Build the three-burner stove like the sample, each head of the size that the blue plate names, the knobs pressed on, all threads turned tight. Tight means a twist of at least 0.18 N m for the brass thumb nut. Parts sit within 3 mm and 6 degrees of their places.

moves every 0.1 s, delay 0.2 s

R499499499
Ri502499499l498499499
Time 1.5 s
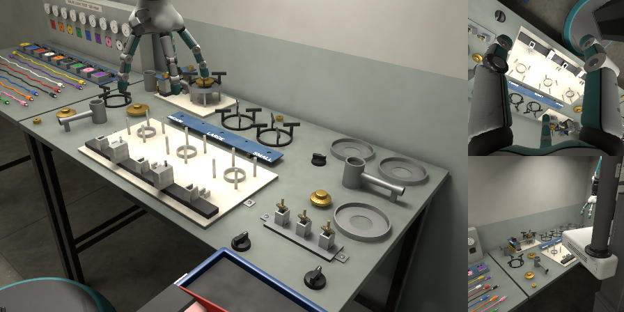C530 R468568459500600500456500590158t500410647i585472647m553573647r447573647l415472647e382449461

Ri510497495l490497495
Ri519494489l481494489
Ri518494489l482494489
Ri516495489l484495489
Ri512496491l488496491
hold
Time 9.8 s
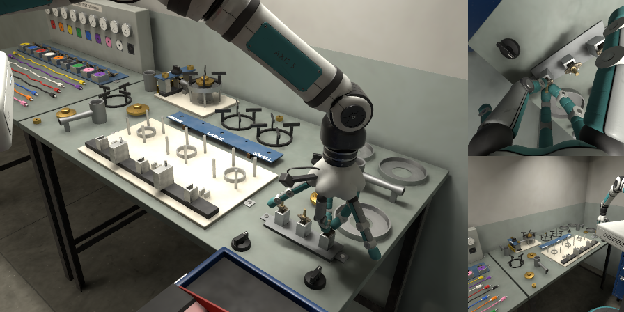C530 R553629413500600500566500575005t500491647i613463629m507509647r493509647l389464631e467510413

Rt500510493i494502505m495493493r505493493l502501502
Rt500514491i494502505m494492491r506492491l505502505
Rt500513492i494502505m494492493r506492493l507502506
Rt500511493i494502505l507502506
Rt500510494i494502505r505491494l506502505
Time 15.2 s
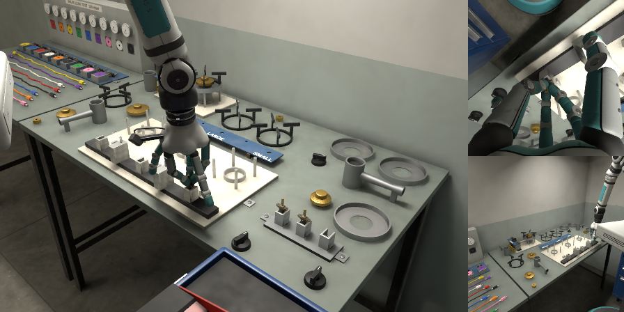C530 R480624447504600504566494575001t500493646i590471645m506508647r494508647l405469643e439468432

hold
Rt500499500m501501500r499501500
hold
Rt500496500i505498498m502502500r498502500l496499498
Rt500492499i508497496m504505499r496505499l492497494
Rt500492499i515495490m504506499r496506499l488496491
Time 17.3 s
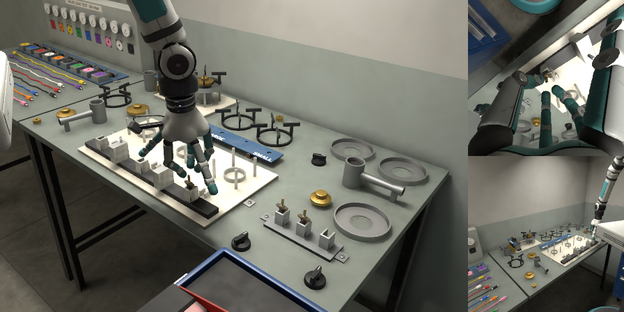C530 R481616447504600504566494575020t500482647i613463629m511515647r489515647l389464631e434464430

R553484479499500501500
R557491477498500502500
R558497477
R558500477498500501500
R557504477498500501500
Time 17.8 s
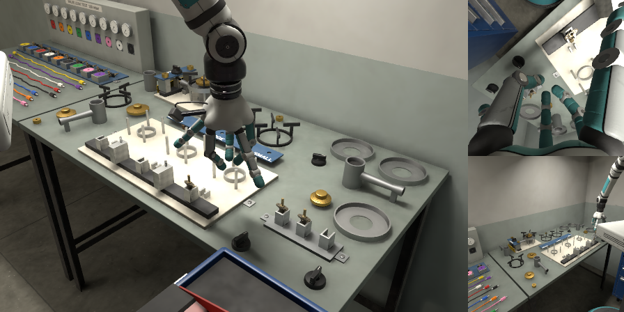C530 R506607437502600502566497575020t500482647i613463629m511515647r489515647l388464630e438465424

R556507477
R553514479499500500500
R547520481499500500500
R531523488
R515520494
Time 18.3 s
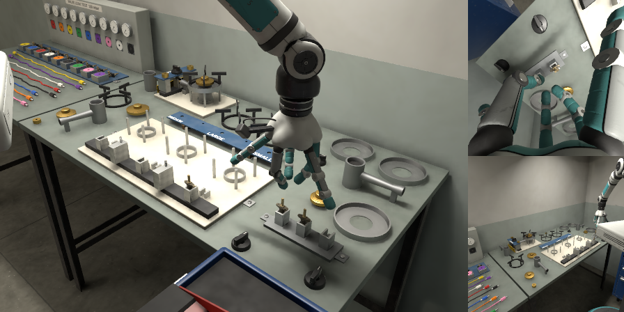C530 R536612425499600500566500575020t500482647i613463629m511515647r489515647l388464630e454483419

R504511498
R500503500
hold
hold
R499499500
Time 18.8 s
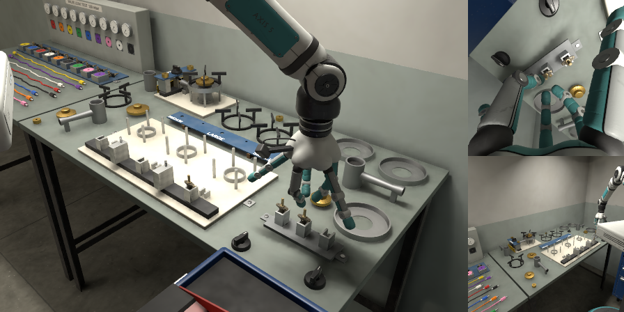C530 R542619422500600500566500575020t500482647i613463630m511515647r489515647l388464630e461495417

hold
hold
R498498500
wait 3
R500506500
R500514500
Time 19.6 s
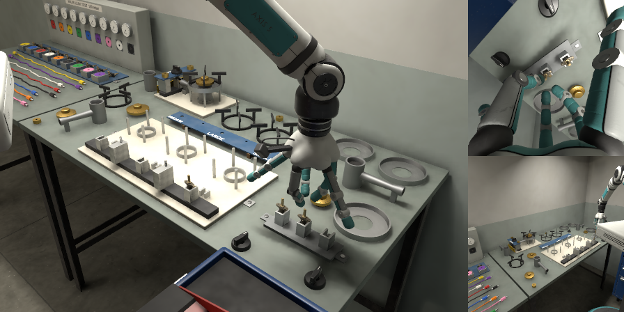C530 R542619423500600500566500575020t500482647i613463630m511515647r489515647l388464630e461494418

R499519500
R499518500
R499514500
R499509500
R499505499
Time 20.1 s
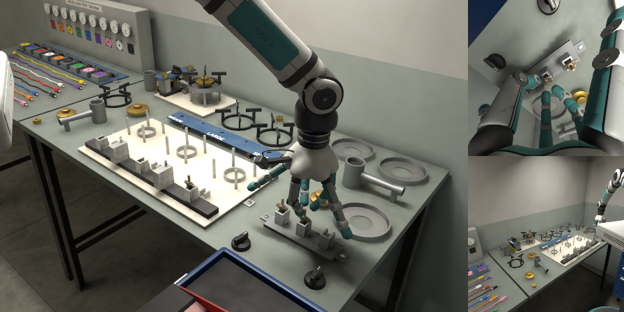C530 R542626423500600500566500575020t500482647i613463630m511515647r489515647l388464630e463499418

hold
hold
Rt500502500m499499500r501498500l499500499
Rt500505500m497496500r503496500
Rr503496500
Rt500505500m497496500r504495500
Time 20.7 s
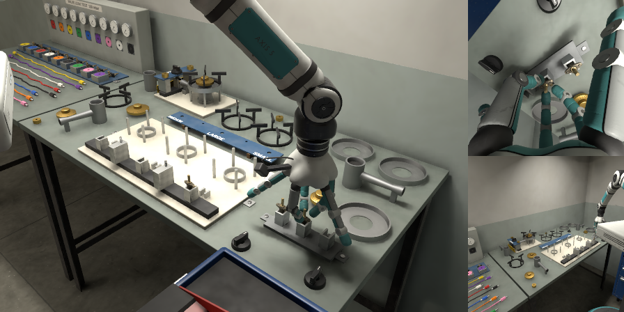C530 R542629423500600500566500575020t500482647i613463630m511515647r489515647l388464630e464501418

Rt500505500m496495500r504495500
Rt500505500r504495500
Rt500505500m496495500r504494501
Rt500505500m495494501r505494501
R499499500t500503498m496495500r503496497
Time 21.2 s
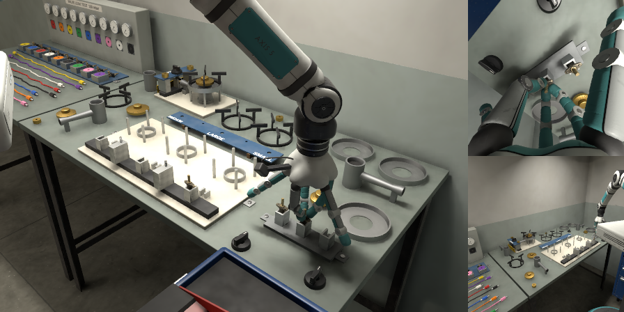C530 R542629423500600500566500575006t500490647i613463630m507509648r493509648l389464631e464501418

Rt500507495i498501501m496494495r505493493l500500499
Rt500511492i495502505m494492491r507491490l503501503
Rt500511493i494502505m495493492r506492492l506502505
Rt500508496i494502505m496494495r505494495l506502505
Rt500507496i494502505l506502504
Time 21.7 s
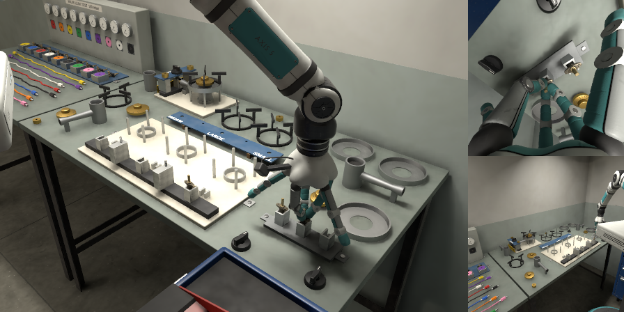C530 R542629423500600500566500575001t500491647i610464631m505507648r495506648l392465633e464501418

Ri494502505r505493495l505501504
Ri494502504l504501503
Ri494502504l505502503
R499497500i497501502r504493495l502501501
R499489500i495501503
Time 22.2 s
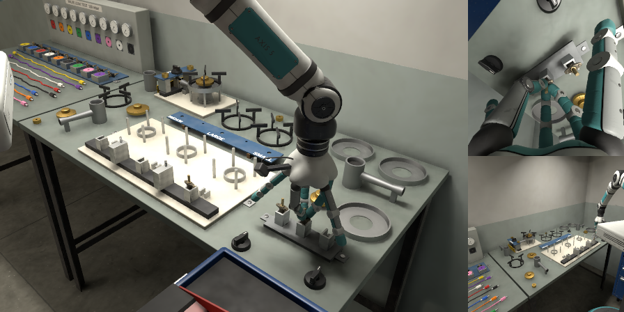C530 R542629423500600500566500575002t500492646i602467639m506507647r495507647l399467639e464501418

R499479500l503501501
R499471500
R496467501i498501501l505502503
R485464507i498501501m495493495l506502503
R472462515
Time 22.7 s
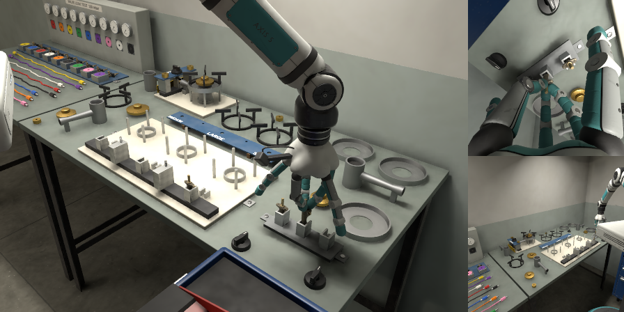C530 R542621423500600500566500575002t500492646i595469643m506507647r494507647l405469642e461496418

R458468523
R447478528t500508495i498501501m495492494r506492495
R443487531t500507496m496493495r505493496
R442491532t500508495m495492495r506492495
R442495532t500510494i498500500m494492494r506491494
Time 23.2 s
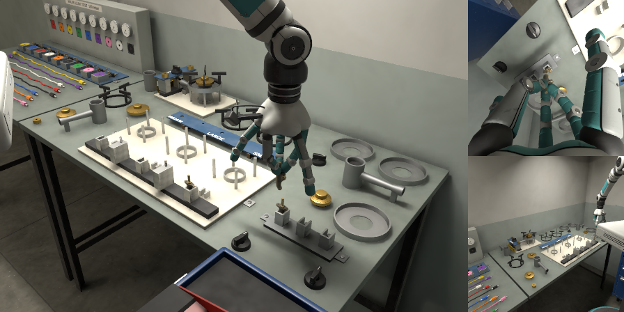C530 R525605432501600500566500575001t500492646i593470644m506507647r494507647l410471645e448476422

R442497531m494491494
R442498531i498500501
R441498531
R441498531
R442499531
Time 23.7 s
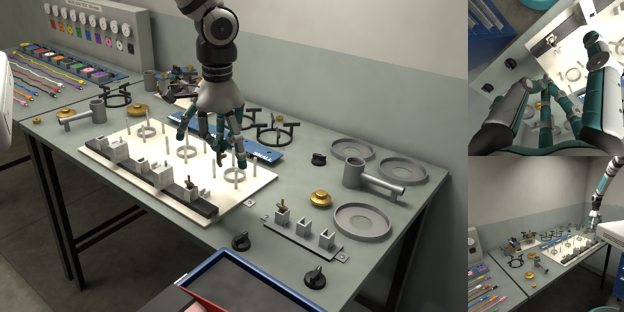C530 R498603448501600500566500575001t500492646i590470644m506507647r495507647l410471645e432462429

R443501531
R443503531
R445508529
R450513527
R463516519
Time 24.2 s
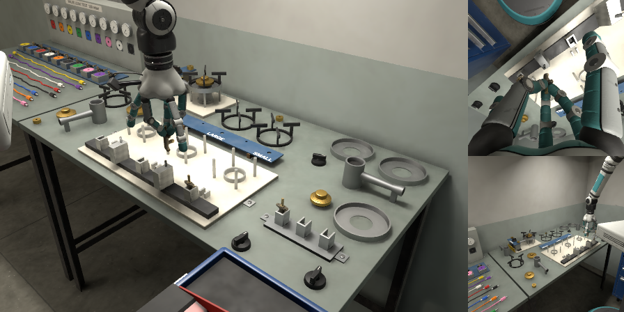C530 R463603467501600499566500575001t500492646i589471645m506507647r494507647l410471645e417455437

R478516511
R490514505
R496511502
R499506500
hold
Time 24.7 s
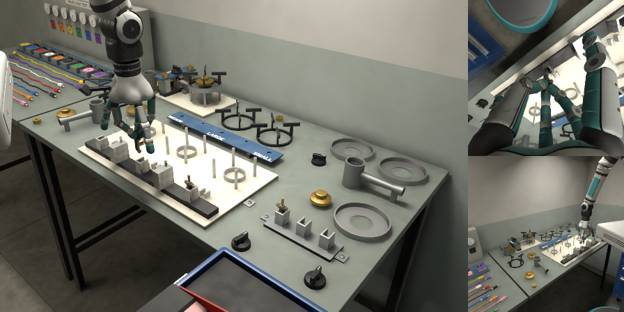C530 R447610476500600499566500575001t500492646i589471645m506507647r494507647l410471645e414457445

hold
hold
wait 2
R500499498
hold
R500499498
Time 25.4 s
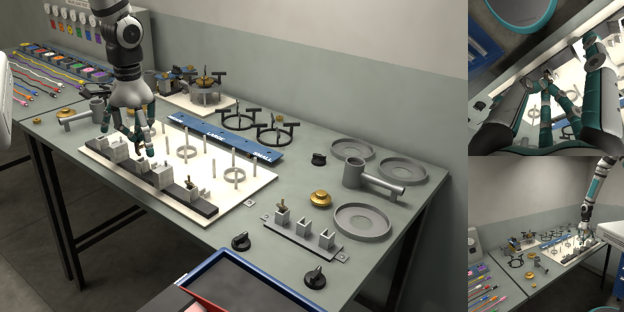C530 R446613477500600500566500575001t500492646i589471645m506507647r494507647l410471645e415458446

hold
hold
R500501500501500499500
R501502500502500498500
R501502500502500498500
R500503499502500498500
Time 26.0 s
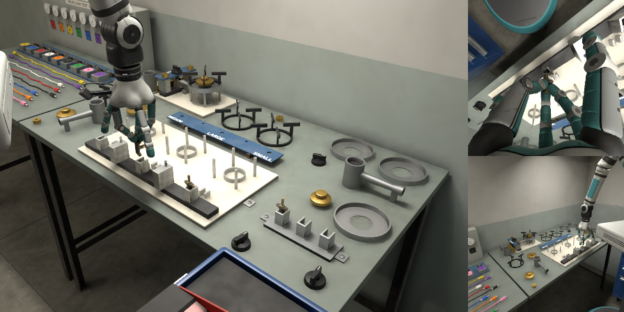C530 R446613477501600500566499575001t500492646i589471645m506507647r494507647l410471645e415458446

R499508499
R499512499
R500515499
R500515498
R500515498
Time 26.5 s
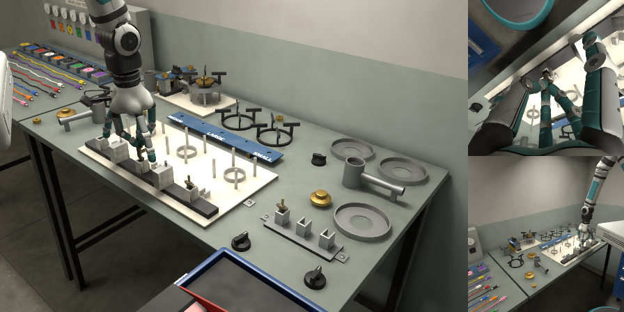C530 R447617477503600503566496575001t500492646i589471645m506507647r494507647l410471645e418460448

R499513499
R499507499
hold
Ri500501500r507491493
R500500499
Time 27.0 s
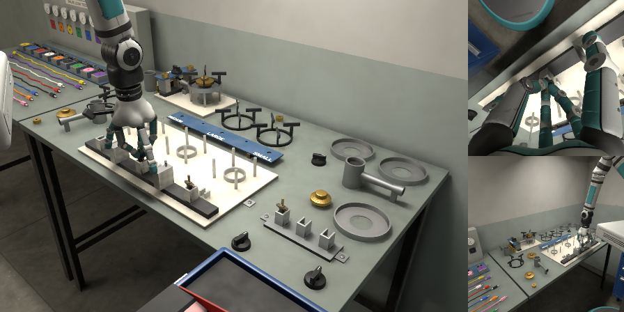C530 R447625477503600503566496575001t500492646i590470645m506507647r494507647l410471645e422465453

Rt500507496m495493495r505493495
Rt500502499m498498499r502498499
Rt500499500i499500500m500501500r499500500
Rr499501500
Rm501501500
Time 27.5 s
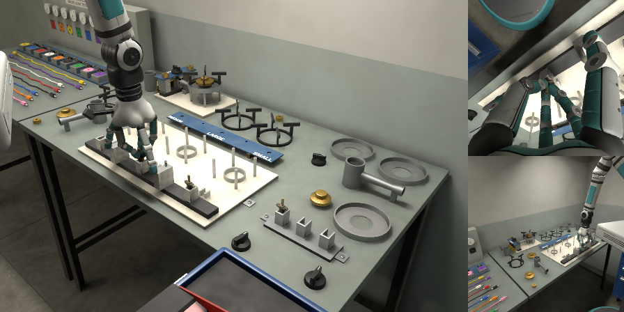C530 R447625477503600502566496575002t500491646i590470645m506507647r495507647l410471645e422465453

Rt500499500r499501500
Rt500497499i499501501m502502499r498502499
Rt500492499i507498497m503505499r496506499l493498497
Rt500492500i512498494m504506499r496506499l488496494
Rt500495501i520495486m503505500r497505500l482494488
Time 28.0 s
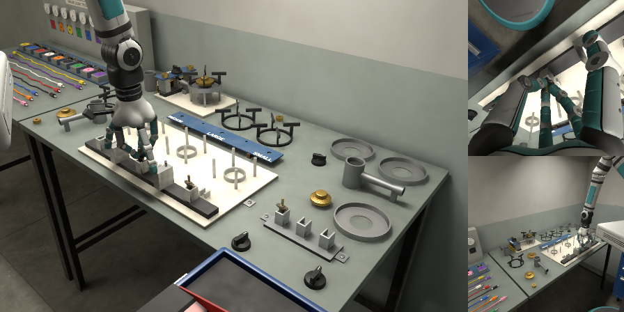C530 R447625477503600502566496575007t500488646i590469645m507509647r493509647l410471645e422465453

Rl485495489
hold
Ri506498495l493498494
hold
Rl497499497
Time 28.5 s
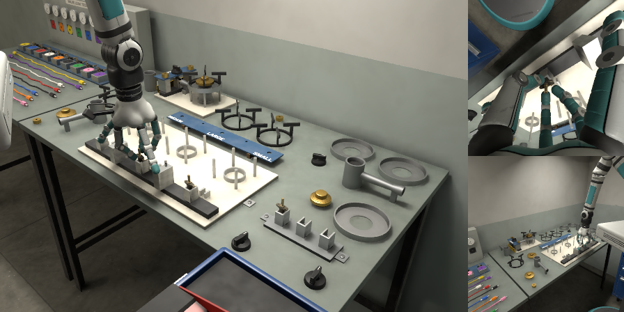C530 R447625477503600503566496575020t500482647i609465632m511515646r489514646l392465634e422465453

hold
hold
R499489498l497499497
R500479498
R503472497l497499497
R508470495
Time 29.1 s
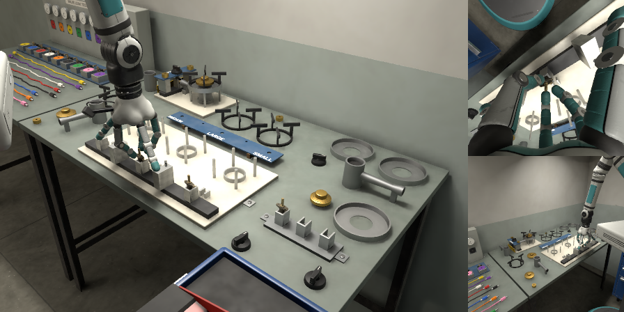C530 R447622477503600503566496575020t500482647i613463629m511515646r489514647l389464631e421464452

R524472487
R540477478
R551484472
R554490470499500501500
R556495470
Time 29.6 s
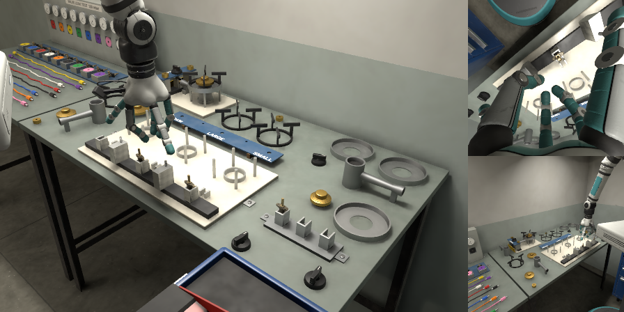C530 R457609472503600503566496575020t500482647i613463629m511515646r489514647l389464630e417456440

R557498470
R556500469499500500500
R556501469498500500500
R556502469
R556503470499500500500
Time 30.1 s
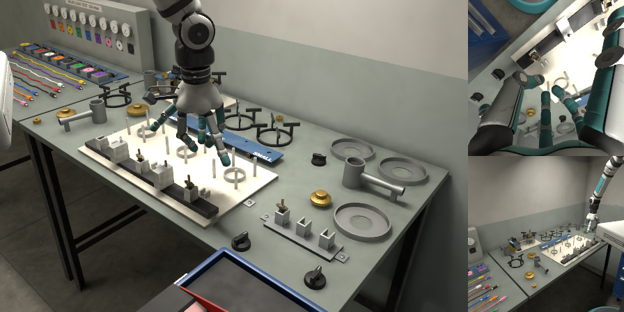C530 R490606454501600502566498575020t500482647i613463629m511515646r489514647l389464631e430461432

R556505470
R555508470499500500500
R552513472
R546518475
R531522483
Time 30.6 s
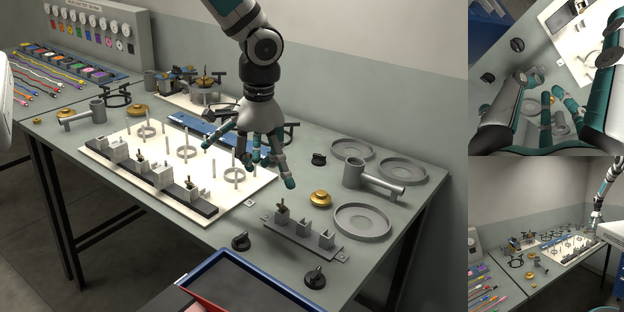C530 R520610438500600500566500575020t500482647i613463629m511515646r489514647l389464631e446474425

R515521491
R504512497
hold
hold
R499499500500500500500
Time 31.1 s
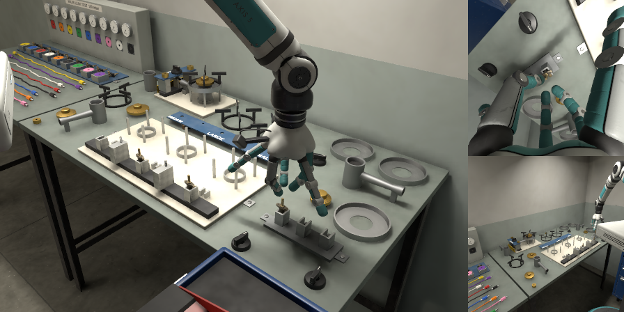C530 R532619432500600500566500575020t500482647i613463629m511515646r489514647l389464631e457488422

hold
R499506500
R498517500
R499522500
R499520500
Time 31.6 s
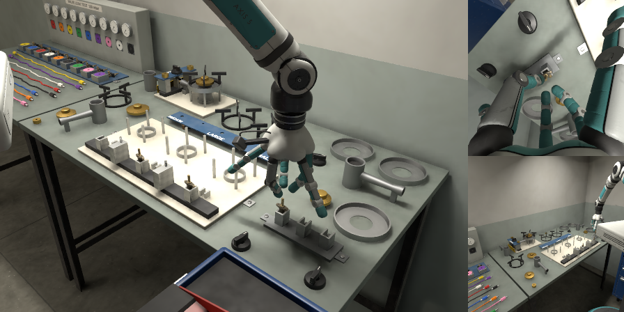C530 R532621432500600500566500575020t500482647i613463629m511515646r489514647l389464631e457488422

R499513500
R499506499
hold
hold
Rt500504500m498498500r502498500
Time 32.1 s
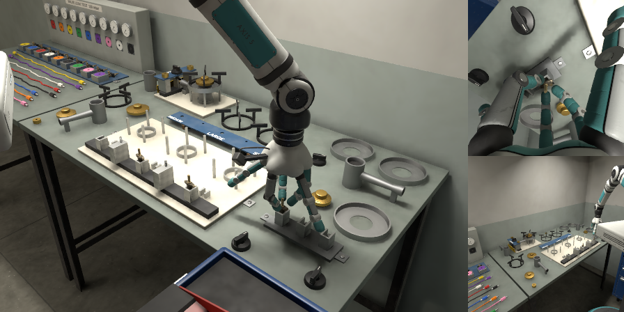C530 R532629432500600500566500575020t500482647i613463629m511515646r489514647l389464631e460494423

Rt500505500m497496500r503496500
Rt500505500r503496500
Rt500505500m497496500r503496500l499500499
Rt500505500m497496500r503496500
Rt500505500m497496500r503496500
R499499500t500506500m497495500r504495500l498499498
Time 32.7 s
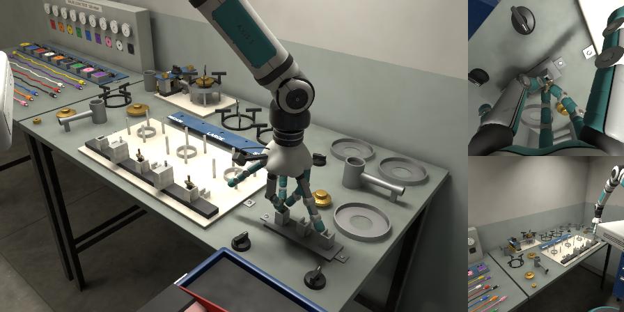C530 R532629432500600500566500575010t500488647i613463629m508511647r492511647l389464631e460494423

Rt500505500m496495501r505494502
Rt500503498m498497498r502497498
Rt500507494i496501503m496494494r505494493l501500500
Rt500512491i494502505m494492491r507491489l504501504
Ri494502505m494493493l507502506
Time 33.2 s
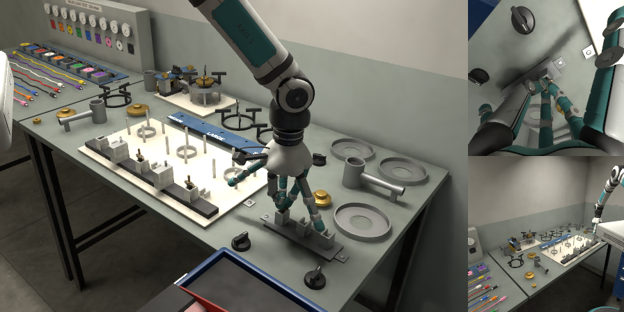C530 R532628432500600500566500575003t500492648i613463629m506508649r494508651l389464631e460494423

Rt500510494i494502505l506502505
Ri494502505l506502505
Ri494502505m494492495
Ri494502504l503501502
Ri494502504l502501502
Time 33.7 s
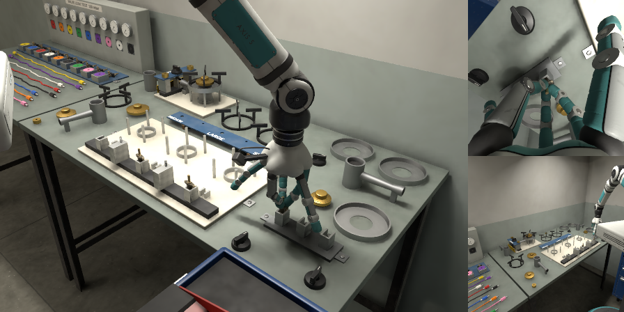C530 R532629432500600500566500575002t500493646i605466635m506508646r494508647l396466637e460494423

Ri494502504
Ri493502504l502501501
hold
R498499500
Ri497501501l497499498
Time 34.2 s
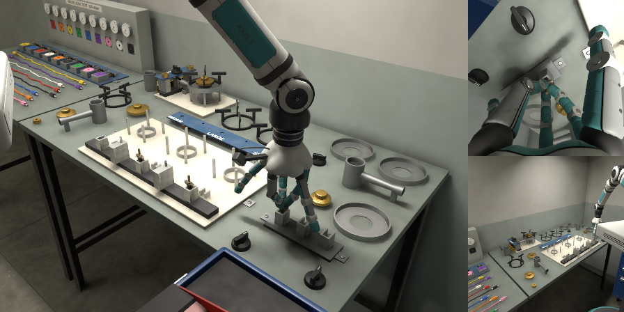C530 R532629432500600500566500575002t500493646i597468641m506508647r494508647l400468640e460494423

hold
Ri497501501
R499497499
R499488499
R499478500
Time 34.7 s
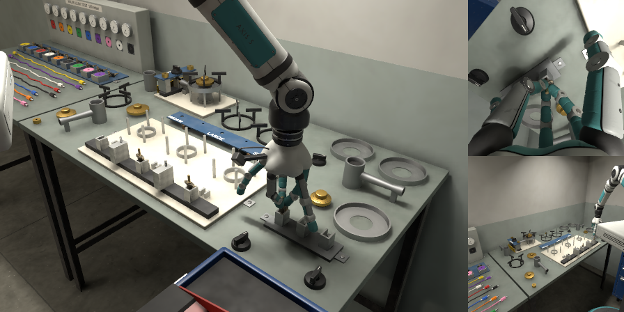C530 R531629432500600500566500575002t500493646i590471644m506508647r494508647l404469642e460494423

R499471500
R496468502
R482467510
R467468519
R454474527
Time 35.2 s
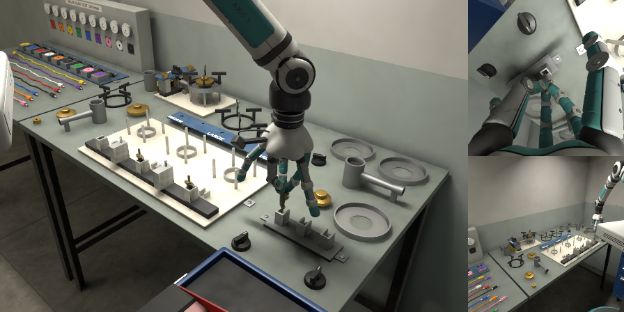C530 R531618432500600500566500575002t500493646i589471645m506508647r494508647l403469642e456486422

R447481532
R444487534
R443491534
R443494534
R443494534
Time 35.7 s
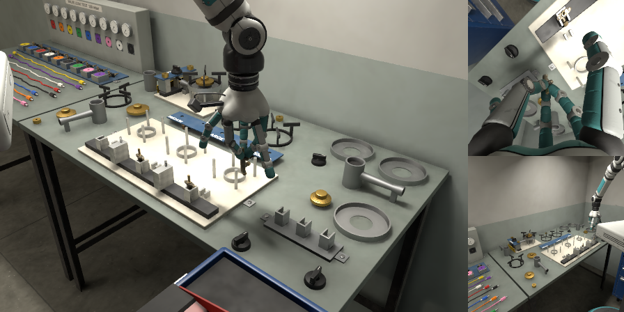C530 R507606447501600500566500575002t500493646i589471645m506508647r494508647l403469642e440468429

R443494534
R443495534
R443495534
R443495534t500508495m494491494r506490493
R443495534
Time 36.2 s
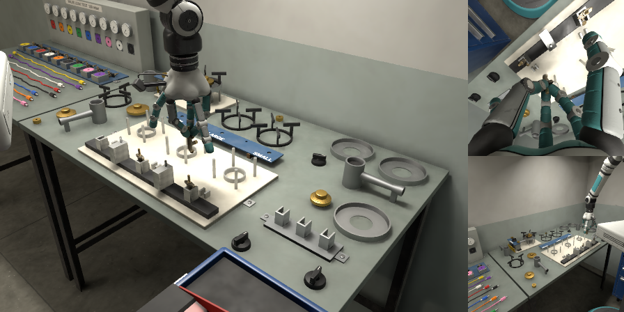C530 R477603466501600500566500575002t500493646i589471645m506508647r494508647l403469642e423458436

R443495534
R443495534
R444496534
R444499534
R444503534
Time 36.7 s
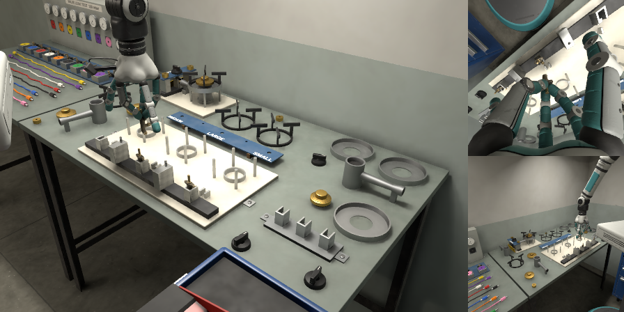C530 R446601485501600500566500575001t500493646i589471645m505508646r494507647l403468642e408454443

R446510533
R452517530
R466521520
R481521511
R493517505
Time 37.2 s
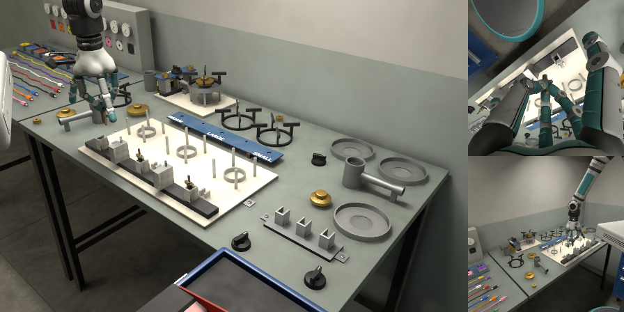C530 R420603501501600500566500575001t500493646i589471645m505508646r494507647l403468642e397455453

R498512502
R500506500
hold
R500499499
hold
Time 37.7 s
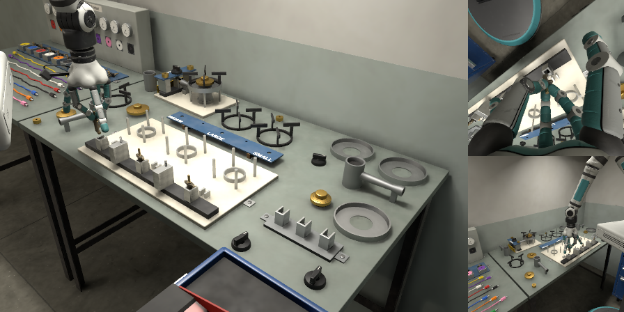C530 R412613506500600500566500575001t500493646i589471645m506508646r494507647l403468642e397460461

hold
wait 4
R501501499503499501500
R502502499505499501500
R501503498506499501500
R500504499506500501500
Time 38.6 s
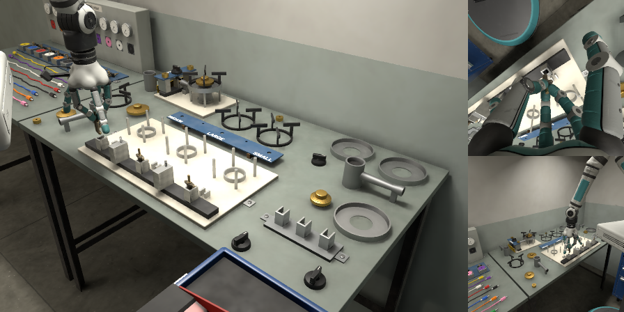C530 R413613506499600503565499576001t500493646i589471645m506508646r494507647l403468642e398460461

R501508499
R501512498
R500515499m495491494r508491493
R499515499
R499514499
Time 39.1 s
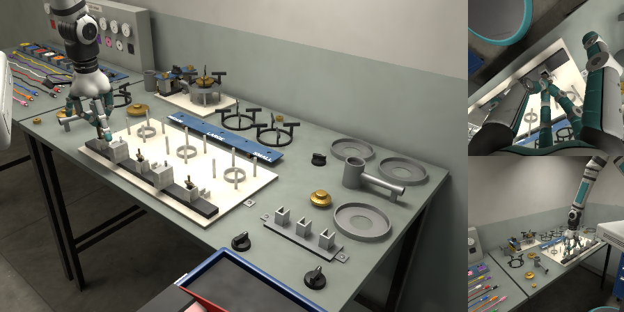C530 R413618507498600509565495576001t500493646i589471645m506508646r494507647l403468642e400462462

R500513498
R500508498
hold
hold
Rt500507497m496494496r505493495
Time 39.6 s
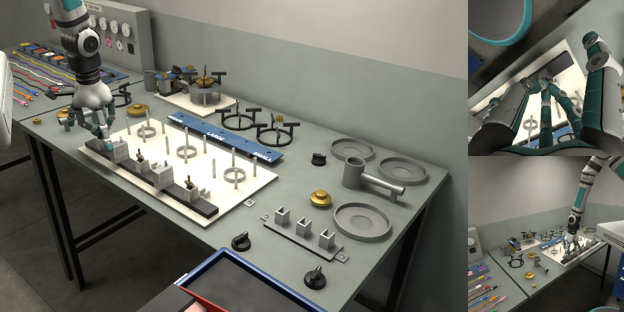C530 R413625507498600509565495575001t500492646i589471645m506507646r495507647l403467641e402466468

Rt500502499m498498499r502497499l499500500
Rt500499500m500501500r500501500
Rr500501500
R500500499t500499499m501501499r500501499l501500501
Rr499501499l500500501
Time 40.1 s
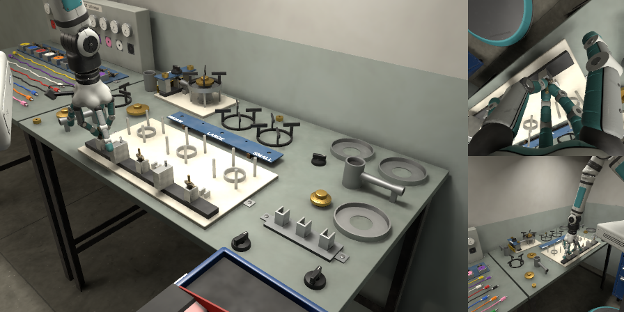C530 R413625506498600509565495575004t500491647i589471645m507508647r494508647l402467641e402466468

Rt500497500m502502500r498502500l502501502
Rt500492500i508498496m504505500r496506500l495499497
Rt500492500i513496492m504506500l489498492
Rt500494500i513496492m502504500r497504500
Ri513496491l492498494
Rl495498495
